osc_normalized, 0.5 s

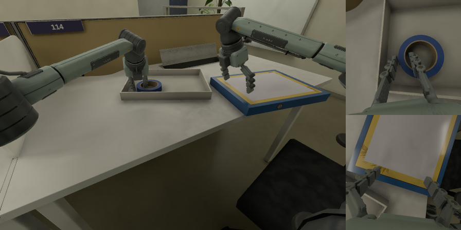R 505 -534 59, -4 -44 -90, -100 9 0, 116. L 750 -205 26, 54 -15 -83, -26 -96 0, 34. Camera 145 -42 319, 70 -39 -59, -48 -88 0

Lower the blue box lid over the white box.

[0.019, -0.044, 0.016, -0.013, -0.024, 0.086, -1.00, -0.017, 0.001, 0.132, 0.000, 0.000, 0.000, 0.27]
